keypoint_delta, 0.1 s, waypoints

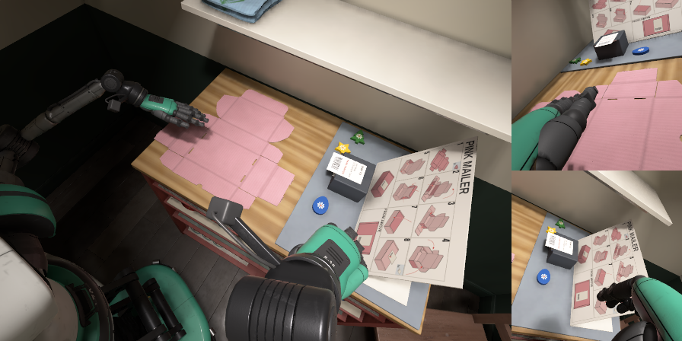R 103 406 78, 0 100 0, 78 0 62, 96, tips 15 -12 123, 21 106 124, 4 106 125, -13 107 122, -28 104 102. L -219 677 519, 22 94 -27, -97 18 -14, 29, tips 56 -104 74, 26 -141 100, 5 -154 102, -18 -145 98, -40 -123 85. Base. Camera 1640, 5 87 50, 100 -6 0

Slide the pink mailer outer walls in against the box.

R500500500500500500500500500 L486523518504500503495502501t500500500i500497496m500501501r500500500l500500499 B501500500
